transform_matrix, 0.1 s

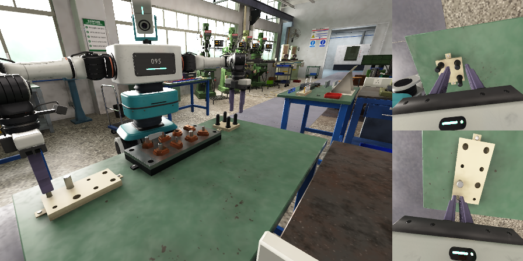R 393 -472 874, 0 0 -100, 98 18 0, 10. L 307 377 920, 0 0 -100, 98 18 0, 48. Base. Camera 966 -387 1184, -75 55 -36, 60 80 -2
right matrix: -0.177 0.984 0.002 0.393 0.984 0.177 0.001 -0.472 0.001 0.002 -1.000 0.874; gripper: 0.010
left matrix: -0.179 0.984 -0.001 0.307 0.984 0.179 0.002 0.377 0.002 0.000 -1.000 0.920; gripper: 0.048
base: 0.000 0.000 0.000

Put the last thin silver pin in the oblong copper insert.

right matrix: -0.176 0.984 0.003 0.393 0.984 0.176 0.001 -0.472 0.001 0.003 -1.000 0.876; gripper: 0.000
